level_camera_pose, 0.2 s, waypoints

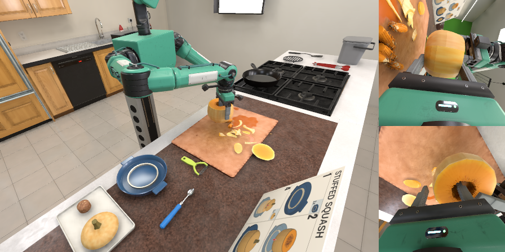R 141 486 759, 1 100 0, -22 0 98, 72. L 141 501 842, -30 3 -95, -1 -100 -2, 85. Base. Camera 618, -4 59 81, 100 6 0
R535622440501600500478500598072 L535625461470503405499400498085 B500500500

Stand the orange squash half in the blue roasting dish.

R535621440501600500478500598032 L535625461470501405499400499060
